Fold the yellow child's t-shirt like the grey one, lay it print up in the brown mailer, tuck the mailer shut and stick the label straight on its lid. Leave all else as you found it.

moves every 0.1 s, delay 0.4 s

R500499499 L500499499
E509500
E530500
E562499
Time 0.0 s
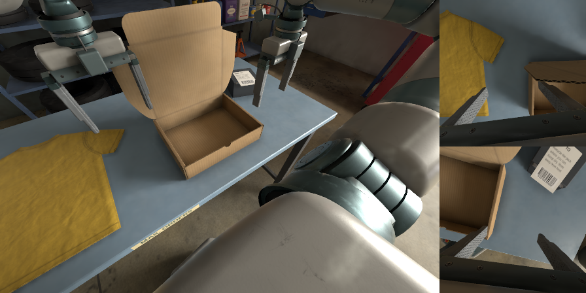C551 R540578367500600500575500566128e620519338 L437570329500600500575500566128e381516267 E459551

E595499
E622499
E640499
E646498
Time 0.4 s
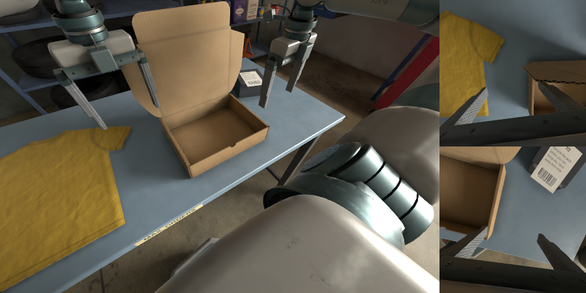C551 R549578364500600500580500561128e627519330 L444570334500600500579500561128e384516275 E463551

E639498
E621498
E592499
E557500
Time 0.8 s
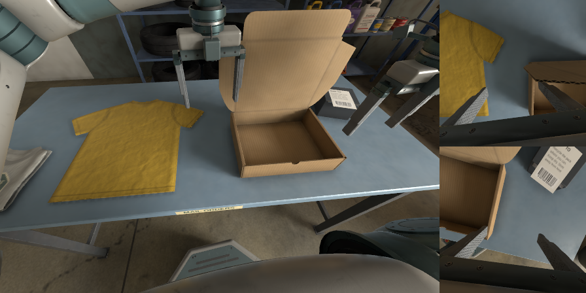C551 R609578321500600500599500513128e659519253 L502570347500600500599500513128e421516326 E493550

hold
hold
hold
hold
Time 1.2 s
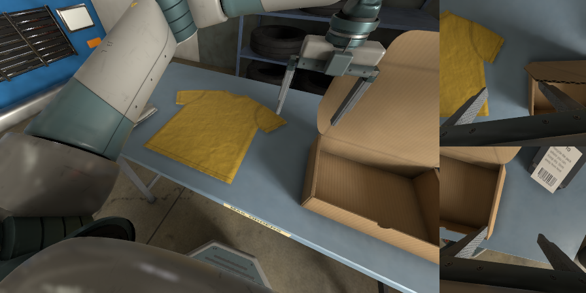C550 R639579256500600500593500464128e650520173 L558570331500600500593500464128e477517352 E522550

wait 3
R498496499 L498496499
R498490499e501492501 L498490499e501492500
R499482499e501484501 L498482500e501484500
R499474499e501476501 L499475500e501477500
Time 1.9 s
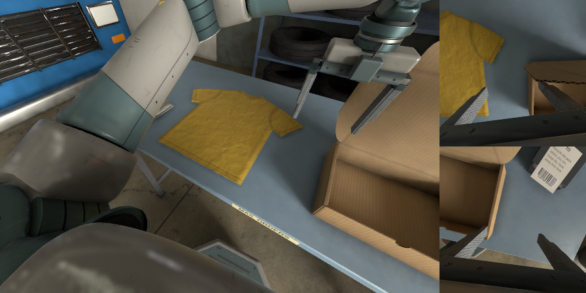C550 R641579248500600500591500458128e647520163 L565570327500600500591500458128e485516353 E525550

R499469499e500471501 L499469499e501473499
R499466499e499469501 L499467499e502471499
R499468500e500470501 L499468499e501471499
R498470500e501472502 L498471500e501473500
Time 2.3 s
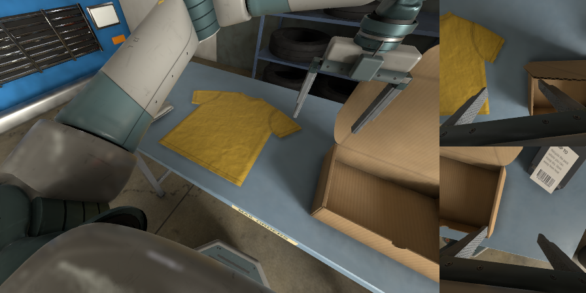C550 R641578247500600500591500458128e646520163 L564569327500600500591500458128e485517353 E525550

R498472500e501473502 L499472500e501474500
R499472499e501474501 L499472500e501474500
R499471499e500473501 L499471499e502473500
R499471499e501473501 L498472499e501473500
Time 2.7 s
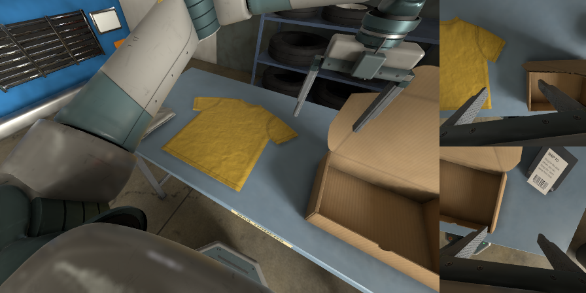C550 R641577248500600500591500458128e646518163 L565568327500600500591500458128e485516353 E525550

R498470499e501472501 L498471499e501473500
R498471499e501472501 L498471500e501473500
R499471500e501472501 L499471500e502473500
R499473500e501473501 L499473499e502474500
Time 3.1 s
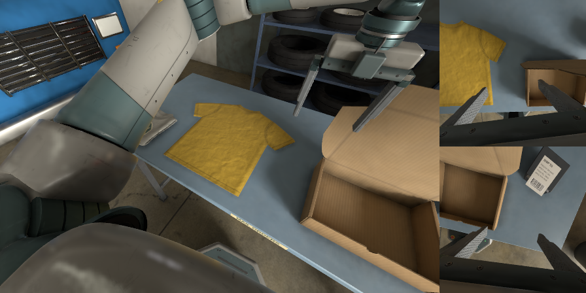C550 R641577247500600500591500458128e646520163 L565568327500600500591500458128e485517353 E525550

R499478499e502477501 L499478499e502476501
R498485499 L498485499
hold
hold
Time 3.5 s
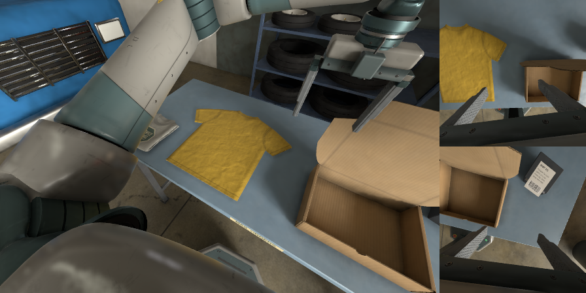C550 R641577247500600500591500458128e646520163 L565568327500600500591500458128e485517353 E525550

L499498500
hold
R499498499
hold
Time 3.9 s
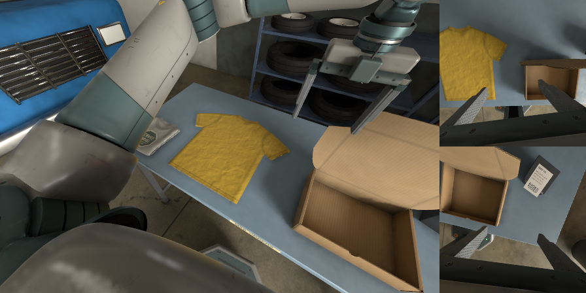C550 R640579248500600500591500458128e646520163 L564570327500600500591500458128e485517353 E525550

hold
B500506499
B499516496
B499529492
B499541490
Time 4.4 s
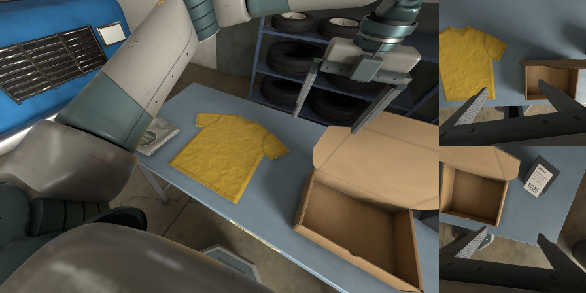C550 R640578247500600500591500458128e646519163 L565570327500600500591500458128e485516353 E525550

B499551488
B498558486
B498562485
B499564485
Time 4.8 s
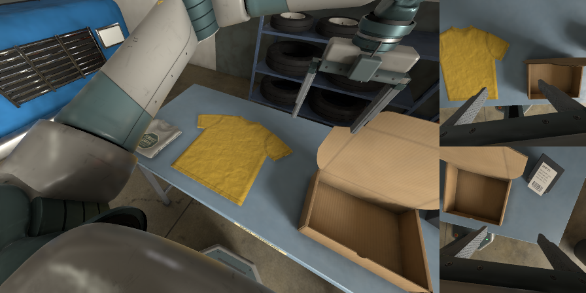C550 R640579248499600500591501458128e647519164 L564570328500600500591500458128e484516353 E525550

B499563485
B499560485
B499553487
B499545489
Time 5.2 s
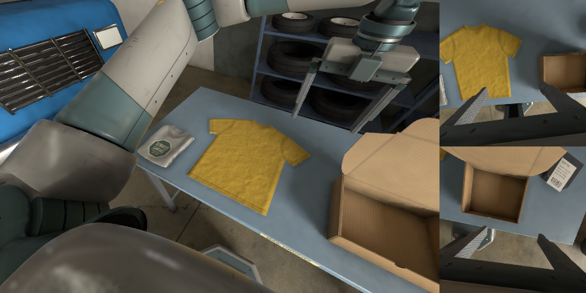C550 R640578248500600500591500458128e650519163 L564570327500600500591500458128e487516352 E525550

B498535492
B499523494
B500510497
hold
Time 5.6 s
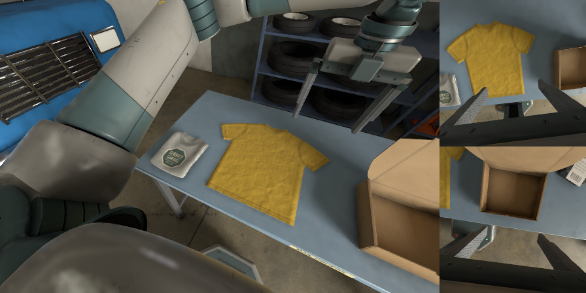C550 R641578247500600500591500458128e650520162 L565570327500600500591500458128e488516351 E525550

hold
hold
hold
hold
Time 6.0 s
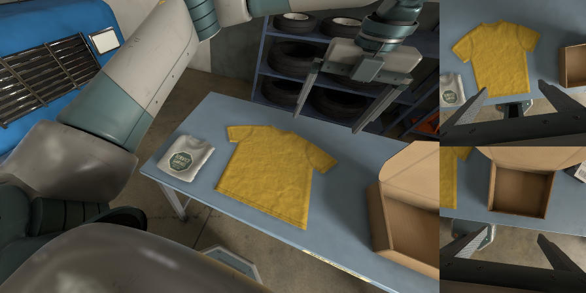C550 R641578247500600500591500458128e648520163 L565569327500600500591500458128e486516352 E525550

hold
hold
hold
L494505506500500500496
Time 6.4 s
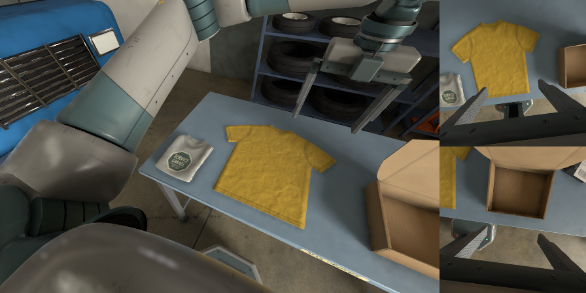C550 R640578248500600500591500458128e646519163 L564570327500600500591500458128e485516353 E525550

L488510513500500500490
L483516520
L481518523500500500494
L480520525
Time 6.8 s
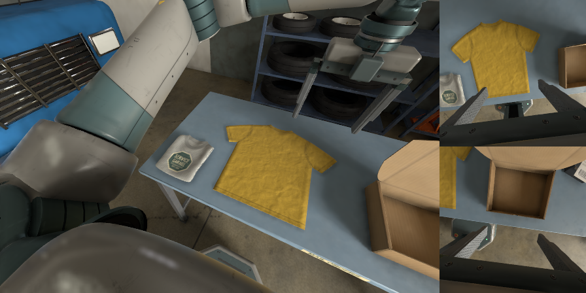C550 R641578247500600500591500458128e646519163 L565570327500600500591500458127e485516353 E525550

L479522526500500500493
L478523528
L476525529500500500493
L475526531
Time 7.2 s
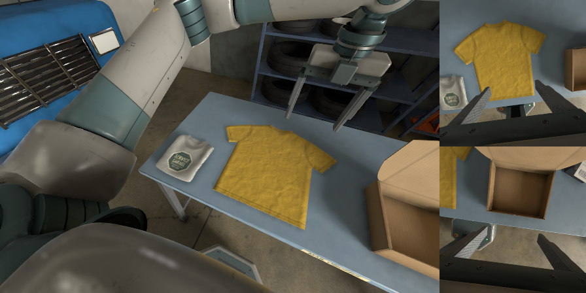C550 R640578247500600500591500458128e646519163 L560575334500600500591500458112e480520356 E525550

L474527532501500500493
L474527533
L473527533500500500492e471517508
L473528534500500500500
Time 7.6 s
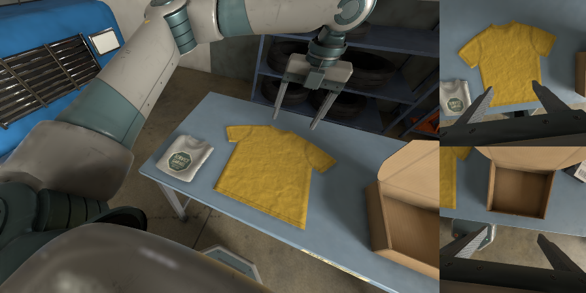C550 R641578247500600500591500458128e646520163 L553583343500600499591500458098e471526360 E525550

L473529535500500500492
L473529535
L472529535500500500493
L473529535
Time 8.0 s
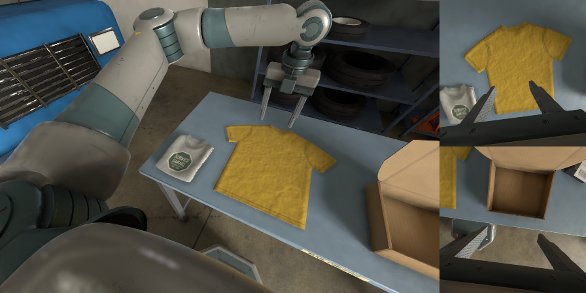C550 R641578247500600500591500458128e646520163 L544593354500600500591500458083e462533364 E525550

L473529534501500500493
L473528534
L474527533501500500493
L475527532
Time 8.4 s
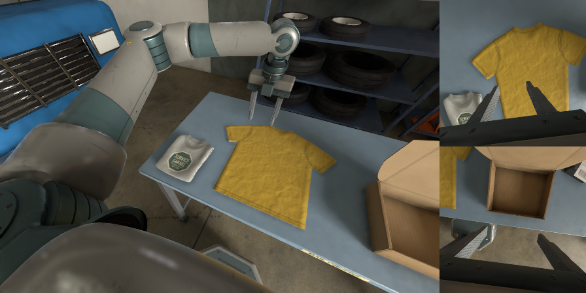C550 R641578247500600500591500458128e647520163 L536603366500600499591500458068e452539365 E525550

L475526532500500500494e484513500
L476525530
L477524529501500500494
L479522527
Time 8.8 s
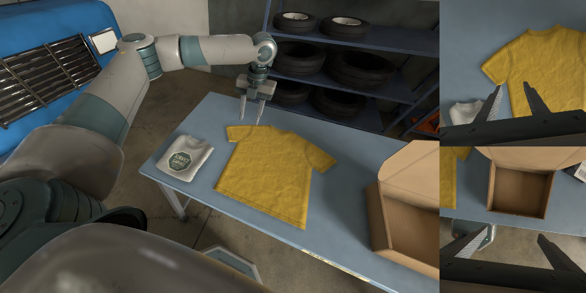C550 R641578247500600500591500458128e647520163 L526613379500600500591500458054e442547366 E525550

L480521525501500500496
L481519523
L483517520
L488511514
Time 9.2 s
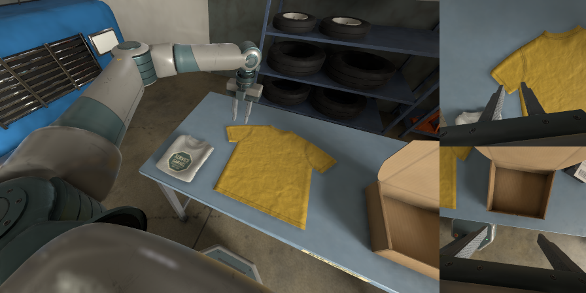C550 R641578247500600500591500458128e647520163 L520621388500600500591500458042e438550366 E525550

hold
hold
hold
hold
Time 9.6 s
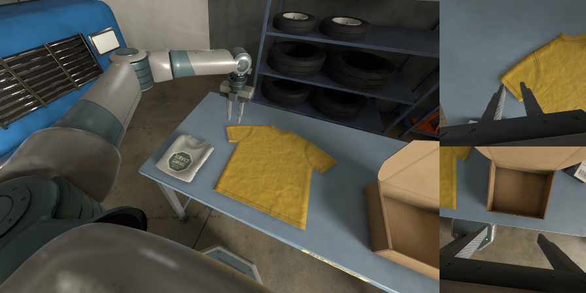C550 R641578247500600500591500458128e647520163 L514628395500600500591500458038e435554366 E525550

hold
hold
L498498499
hold
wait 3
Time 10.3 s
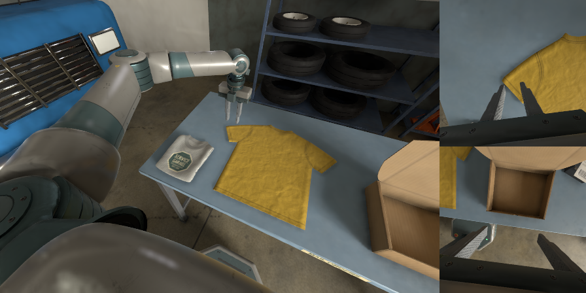C550 R641578247500600500591500458128e647520163 L513629397499600500591501458038e434555366 E525550

hold
R498500499
R498502500501501501500
R498504501501502502500
R498506503502503503500
R497509504502503503500e506515503
R496511506503504504500e508522505
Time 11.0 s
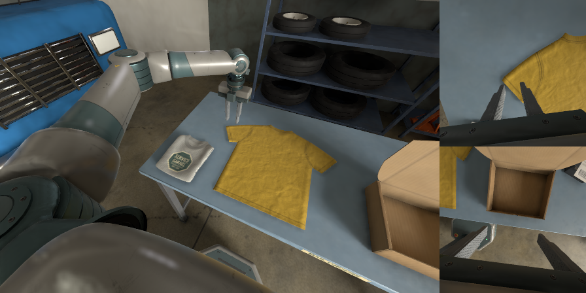C550 R641578247500600500591500458128e647520163 L513628397499600500591501458038e434555365 E525550

R495514507503504505500e509526505
R494516509503505506500e510529506
R493518512503505507500e511532508
R491520514503506508500e511535510
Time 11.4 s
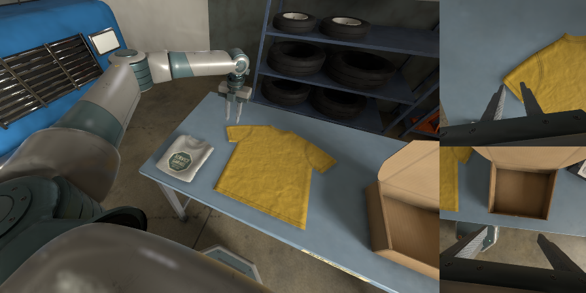C550 R640581249496600502589504455128e648523163 L513628397500600500591501458038e434555365 E525550

R488521517504506509500e511539512
R486523520504506509500e512544515
R483523524504506510500
R480524527503505511500
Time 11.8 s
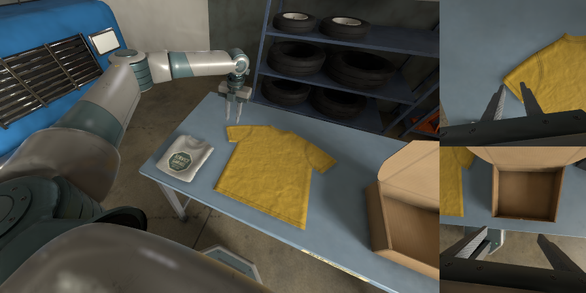C550 R638588253488599507585514450128e651534165 L513628397500600500591501458038e434555366 E525550

R477524531502505511500e513549530
R474523534502504511500e511550535
R470521538502504511500e509550540
R465520540501503511500e508547544
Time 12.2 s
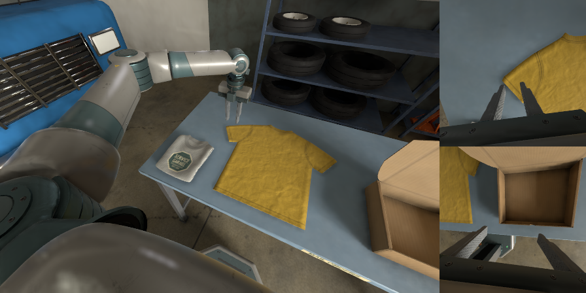C550 R634594260479597511580524445128e654544168 L513628397500600500591501458038e434555366 E525550

R461519542501502511500e505546550
R457517545500501510500e504541554
R453514546500500510500e501538558
R449511547499499509500e499533563
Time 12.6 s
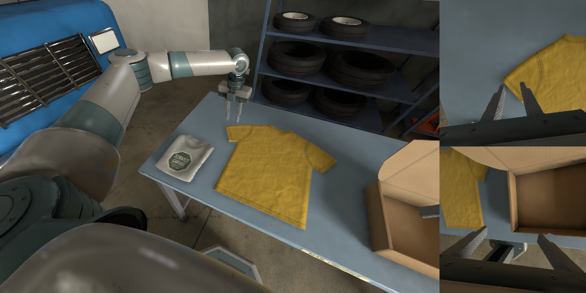C550 R626602271466593514573535442128e657559178 L513628396499600500591501458038e434555365 E525550

R445508547498498508500e496530568
R441505546498497507500e493525571
R438503544497496505500e490519574
R435500542497496504500e486514576
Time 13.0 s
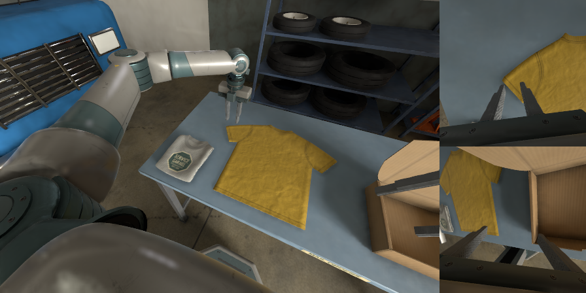C550 R612608286455588514568544441128e659574195 L513628396499600500591501458038e434554365 E525550

R434498540497495502500e483509577
R432496536497495501500e479503577
R431495532497494499500e476497576
R431494528497494497500e473490575
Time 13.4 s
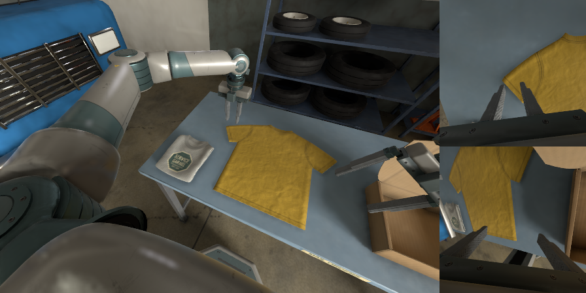C550 R592611301448585509567547442128e657582218 L513628396499600500591501458038e434554365 E525550

R432494524497494496500e470487572
R434495520497494494500e468482569
R437495516498495493500e465479565
R440496512499495492500e463475561
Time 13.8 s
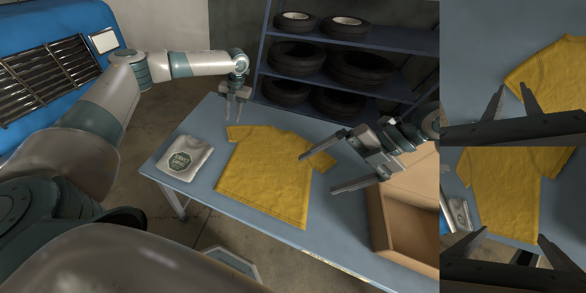C551 R570610313448585502570544444128e651584244 L513628396499600500591501458038e434554365 E525550

R443497509499495491500e461473557
R446498506500495490500e459472553
R450500503500496489500e459470548
R454501501501496489500e459469543
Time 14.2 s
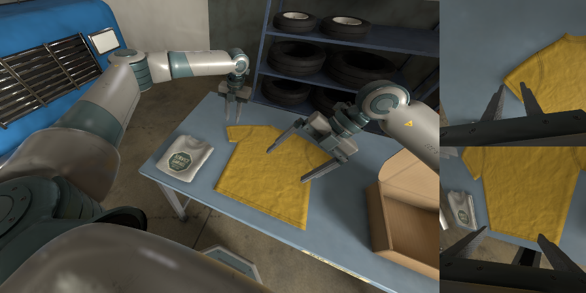C551 R548609320454589495577537448128e640578267 L513628396500600500591500458038e434554365 E525550

R459502500501497489500e458468539
R464503499502497489500e459469534
R468504498502497489500e459473530
R472504497503498489500e463474525
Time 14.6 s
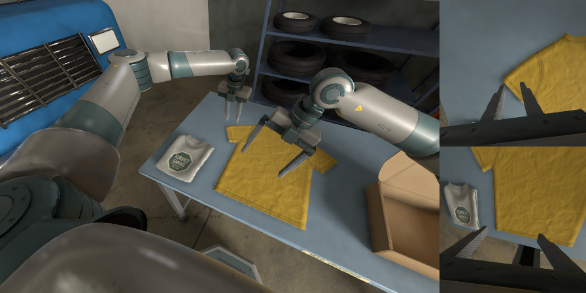C551 R530609322465594492583527452128e627569286 L513628396500600500591500458038e434554365 E525550

R476505497503498489500e464475522
R479505497503499490500e465477519
R482505497503499491500e470478515
R485504497503499492500e471482513
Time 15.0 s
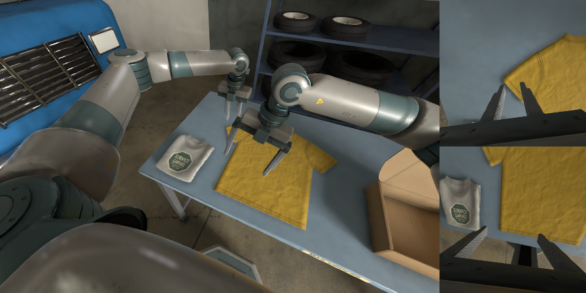C551 R518610322478597493588516455128e613558298 L513628396500600500591500458038e434554365 E525550

R488504498503499493500e476485510
R491503498503499494500e478485508
R493503498503499495500
R494502498502500496500
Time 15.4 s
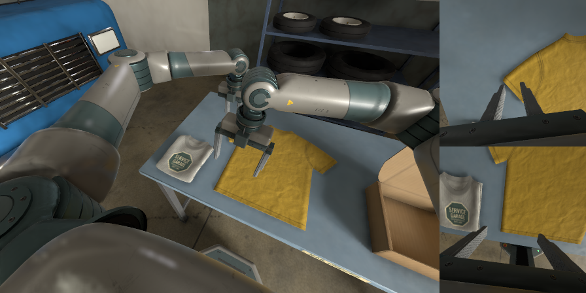C551 R510612322491600496590506457128e599548306 L513629396500600500591500458038e434554365 E525550

R496501498501500497500
R498501498501500498500
hold
R500499499
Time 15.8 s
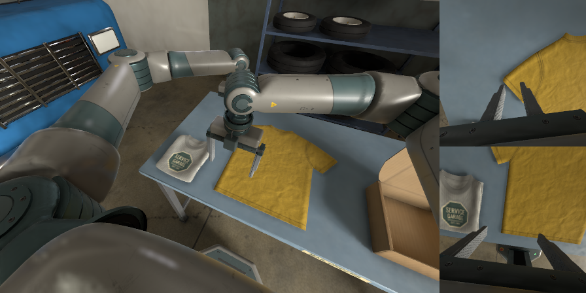C551 R508613322498600499591502458128e593544308 L513628396500600500591500458038e434554365 E525550

hold
hold
hold
hold
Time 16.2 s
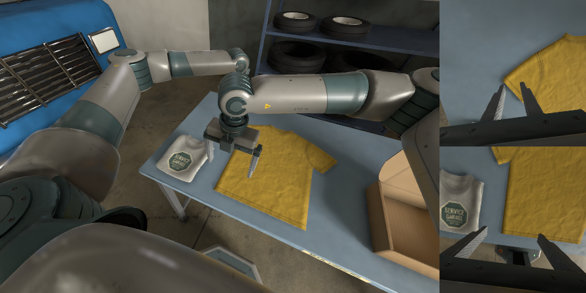C551 R507614321500600500591500458128e590543309 L513628396500600500591500458038e434554365 E525550

R501498498
R501498497
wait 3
R496505496500500500460 L500502499
R492512493500500500460 L501505499
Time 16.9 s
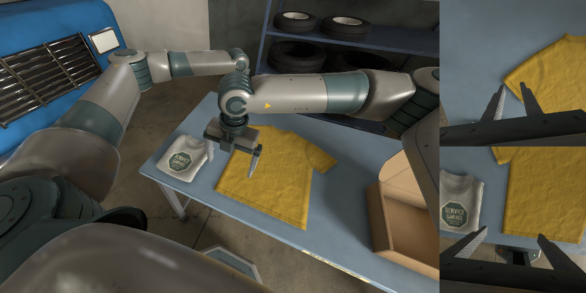C551 R507613321500600500591500458128e590542309 L513628396500600500591500458038e434554365 E525550

R488519490500500500460 L501508499
R486523490500500500463 L501510499
R486526490 L501511499
R488528491500500500481 L500512499
R491529493 L500512499e503505500
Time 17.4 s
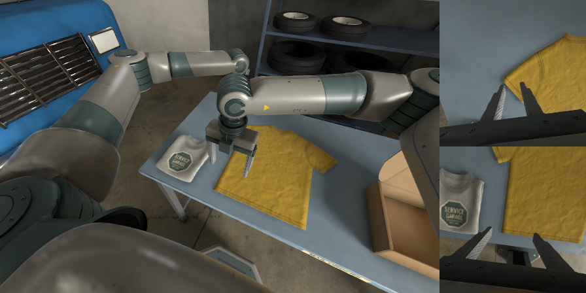C551 R506615321500600500591500458089e589543309 L513629396500600500591500458038e434555365 E525550

R495530494e494518502 L501512499e504503500
R497530497 L501512499e504506500
R499529497 L501511499e505509500
R500527499 L500511499e504508500
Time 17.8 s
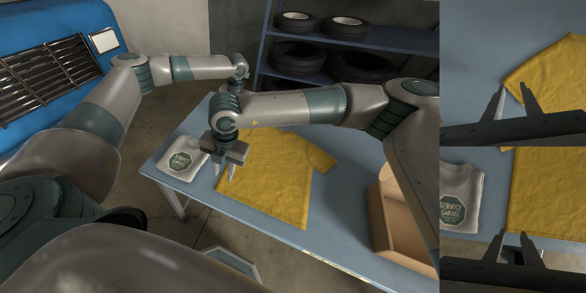C551 R501623318500600500591500458036e585549311 L513633396500600500591500458038e435557365 E525550

R500524499 L501509500
R500517499 L501507499
R500511499 L501505499
R500507499 L500505498
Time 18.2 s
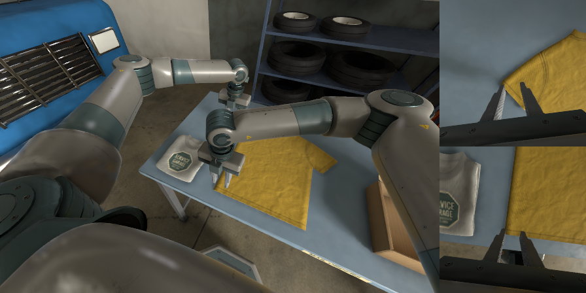C551 R500635316500600500591500458036e583556311 L513638396500600500591500458038e436559365 E525550

R501506498 L500506498
R501505499 L500505499
R501505499 L500504499
L501502499
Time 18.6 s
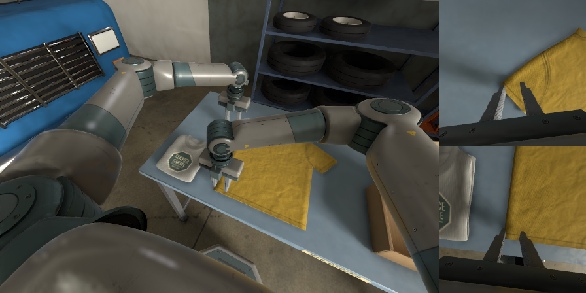C551 R500641317500600500591500458036e583560311 L514641396500600500591500458038e436560365 E525550

hold
hold
R502501498 L502500499
R503501498500500500492 L503500498500500500491
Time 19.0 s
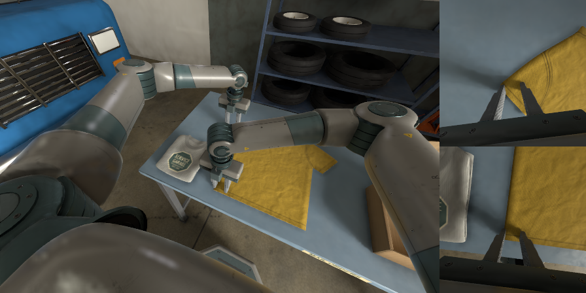C551 R500643317500600500591500458036e583561311 L514643396500600500591500458038e436561364 E525550

R504501497 L504500497
R504501497500500500490 L504500497500500500495
R504501497 L504500497
R504501497501500500492 L504500497500500500493
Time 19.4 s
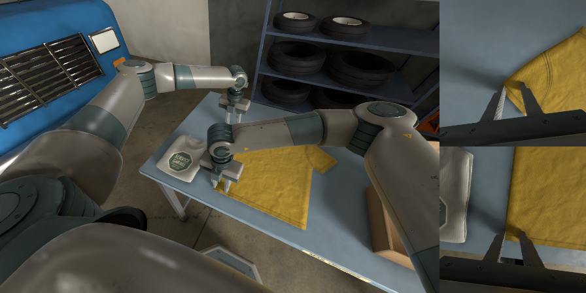C551 R500643317500600500591500458036e583561311 L514643396500600500591500458033e436561365 E525550

R505501497 L504500497
R505501497500500500495 L505500497500500500494
R505501497 L505500496
R505501497500500500496 L505500496500500500496
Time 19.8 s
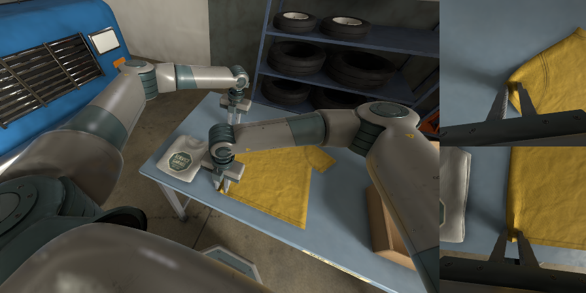C551 R501643316500600500591500458016e584561311 L515643396500600500591500458017e437561365 E525550

R505501497 L504500497
R505501497 L504500497500500500503
hold
hold
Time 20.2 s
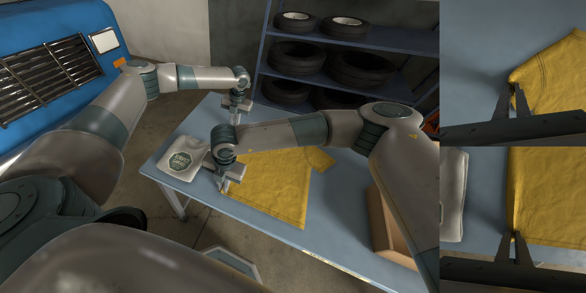C551 R502643316500600500591500458005e585561311 L516643395500600500591500458005e438562365 E525550

hold
L500500498500500500495
hold
hold
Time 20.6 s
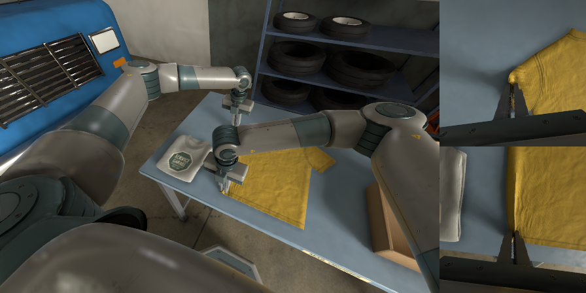C551 R503643315500600500591500458005e586561310 L517643395500600500591500458007e439562365 E525550

L500500499
hold
hold
hold
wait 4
